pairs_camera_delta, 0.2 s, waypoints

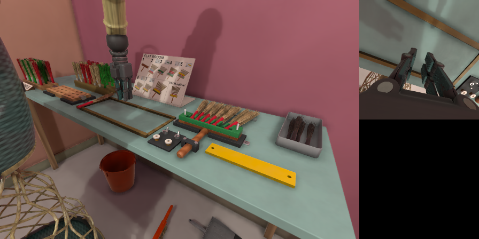R -255 -112 777, -1 89 45, 90 21 -38, 23. Base. Camera 355, 2 -89 -45

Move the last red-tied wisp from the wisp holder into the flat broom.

position x=-50 y=-11 z=+22 rotation rx=+0.0 ry=-0.8 rz=-0.4 | base forward=+0 left=+0 turn_left=+0.0
